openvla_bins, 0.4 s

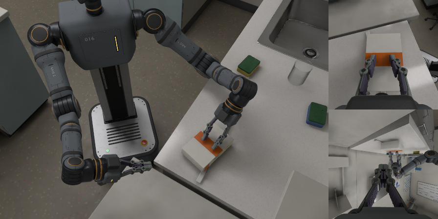R -59 185 1004, 90 2 43, -24 -81 54, 0. L 170 112 1135, -44 79 42, -69 -60 40, 40. Camera 1079, 0 -55 -83

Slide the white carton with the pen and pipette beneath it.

128 128 128 128 128 128 1 149 102 145 132 131 126 95
